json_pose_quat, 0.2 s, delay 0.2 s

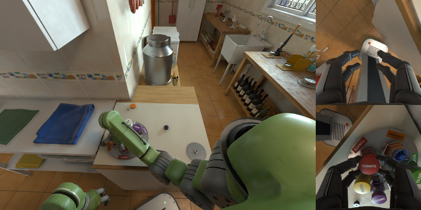R 471 15 97, 0 0 -100, 95 31 0, 33, tips 18 -23 146, 18 26 146, -18 26 146, -18 -22 145. L 243 189 98, 0 0 -100, 36 -93 0, 40, tips 18 28 147, 18 -28 146, -18 -28 146, -18 28 147. Base. Camera 103 -34 777, 61 -30 -74, -45 -89 0
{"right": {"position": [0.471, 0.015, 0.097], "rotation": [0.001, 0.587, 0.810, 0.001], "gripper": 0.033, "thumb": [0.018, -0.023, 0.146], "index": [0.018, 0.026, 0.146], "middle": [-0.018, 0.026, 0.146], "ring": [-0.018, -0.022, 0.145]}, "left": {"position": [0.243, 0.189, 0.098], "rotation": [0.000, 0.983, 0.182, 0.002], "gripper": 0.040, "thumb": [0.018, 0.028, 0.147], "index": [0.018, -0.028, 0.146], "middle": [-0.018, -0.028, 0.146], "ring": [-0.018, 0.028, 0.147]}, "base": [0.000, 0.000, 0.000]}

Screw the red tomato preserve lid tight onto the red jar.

{"right": {"position": [0.470, 0.015, 0.097], "rotation": [0.001, 0.600, 0.800, 0.001], "gripper": 0.034, "index": [0.018, 0.028, 0.146], "middle": [-0.018, 0.027, 0.146]}, "left": {"index": [0.018, -0.028, 0.147], "middle": [-0.018, -0.028, 0.147]}}
